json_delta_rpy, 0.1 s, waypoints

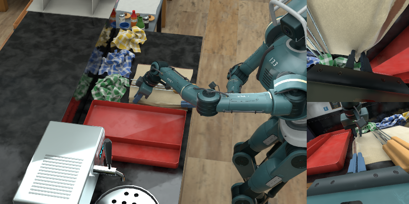R 458 76 25, 98 1 -20, 1 -100 1, 2. L 670 68 17, 49 0 -87, 0 100 0, 18. Base. Camera 372 1545 1359, 11 -73 -67, -99 -16 1

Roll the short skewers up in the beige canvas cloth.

{"right": {"position": {"x": 0.2, "y": 0.0, "z": -0.1}, "rotation": {"roll": 0.2, "pitch": 0.1, "yaw": 0.0}, "grip": 0.04}, "left": {"position": {"x": 0.3, "y": -0.6, "z": -1.1}, "rotation": {"roll": 0.2, "pitch": 0.7, "yaw": 0.2}, "grip": 0.11}, "base": {"forward": -0.1, "left": -0.3, "turn_left": 0.0}}
